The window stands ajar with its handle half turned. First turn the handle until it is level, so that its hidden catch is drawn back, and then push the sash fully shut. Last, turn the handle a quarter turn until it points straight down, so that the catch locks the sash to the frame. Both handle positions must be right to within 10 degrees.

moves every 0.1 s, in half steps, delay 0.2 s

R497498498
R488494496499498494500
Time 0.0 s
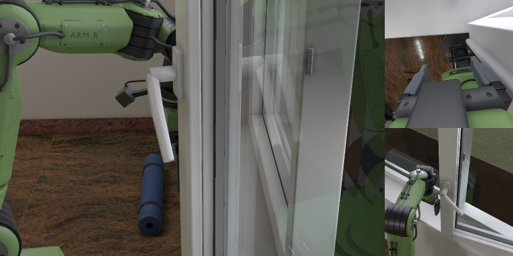C526 R493633481500600500514500401094e435560456

R472490494496494485500
R455484490493488475500
R447478484490486470500
R448472477489486467500
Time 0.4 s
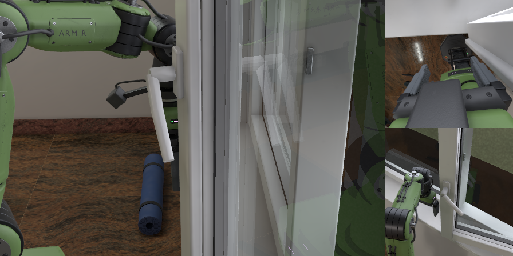C526 R489632481509600498518496402094e427559453

R452468470489486465500
R457466464487486466500
R461462459489484467500
R468458455489484467500
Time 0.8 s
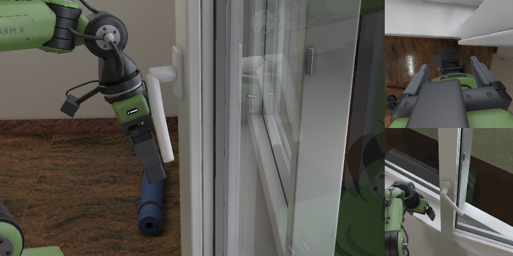C526 R478625475536593492526481405094e409559443

R475456452489486467500
R482456450489486467500
R486454448489486467500
R492452447489486467500
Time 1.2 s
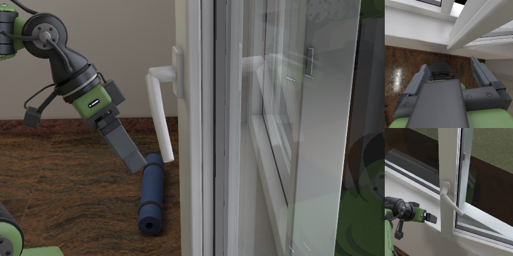C526 R473617466556582491530469410094e392564433

R494452446487486466466
R499450447487486466500
R503450448489486467500
R506448447490486466500
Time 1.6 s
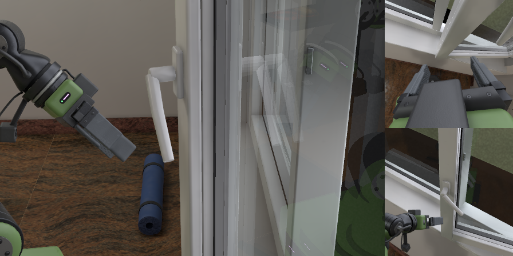C526 R472606454577563492530453417092e378572424

R508448449490486466500
R506448450489486467500e474548447
R508446451489486467500
R510450455491486469500
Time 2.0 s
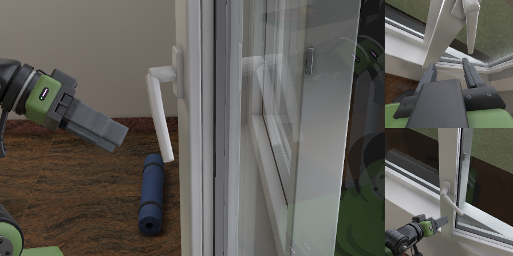C526 R473596444590543497526440424060e371582415

R509458464492488474500
R505472479495494484500
R503486492499498492500
R503494500500500497500
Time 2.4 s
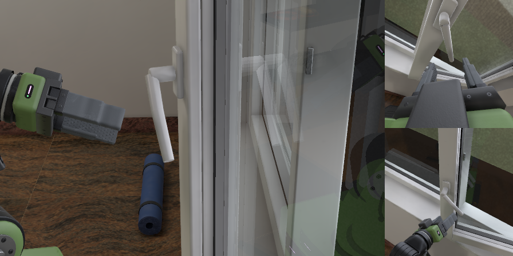C526 R474588438596528502521433429060e369590406

hold
hold
R522506501
R552516503502500501500
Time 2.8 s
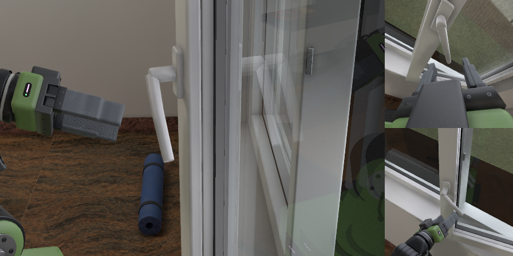C526 R475588438596528502521433429060e369590406

R578524505504500501500
R585528505504500501500
R572522503
R549514501502500501500
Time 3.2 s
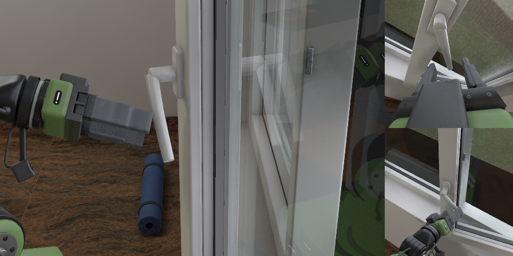C526 R490593439596528502521435427060e379582406

R524506500
R508502499
hold
R500498500501500498460
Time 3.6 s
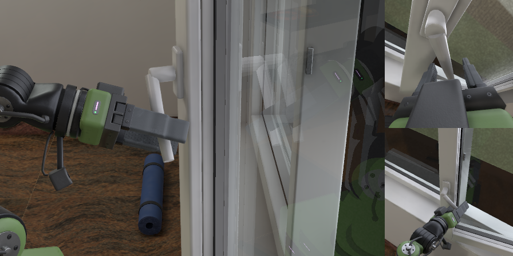C526 R495595439596529503521435427060e386578406

R500498500501500498460
R500498500500500500460e505500494
hold
hold
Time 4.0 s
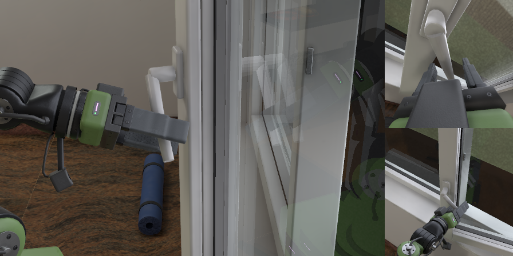C526 R495595439596528503521435427055e386578406

R501500498500500500460
R500500500500500500467
hold
hold
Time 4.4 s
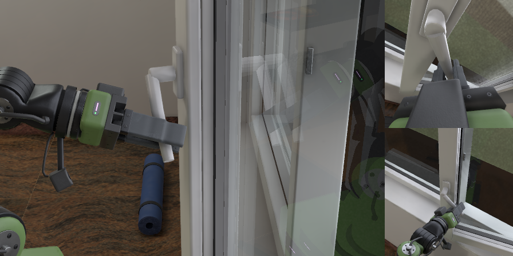C526 R495595439596528503521435427021e386578405

hold
hold
R502494494491500499500
R504486488479500495500
R505478479470500490500
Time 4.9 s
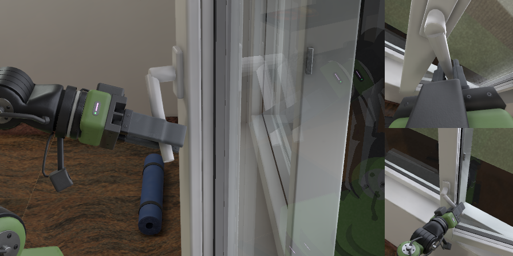C526 R495595439596528502521433429021e386578405

R507470473467502488500
R508464471461502486500
R508460471461502486500
R506458475461502486500
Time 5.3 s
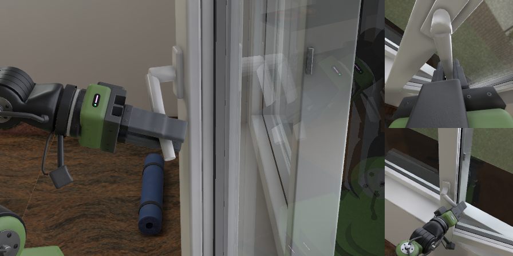C526 R496592436597523497518419444021e386577406

R506456477462502485500
R505456479462502485500
R505454484462500485500
R503454485462500485500e506500495
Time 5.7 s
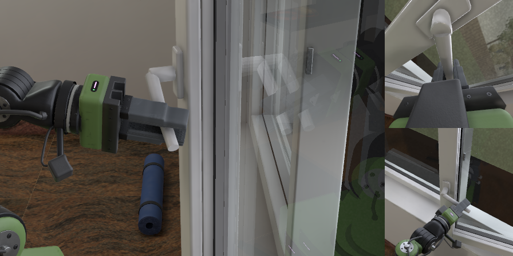C526 R497586433599513492510405470021e386577407

R503446490462500485500e509500494
R501446491462500485500
R502446494463500483500
R501450498469500485500
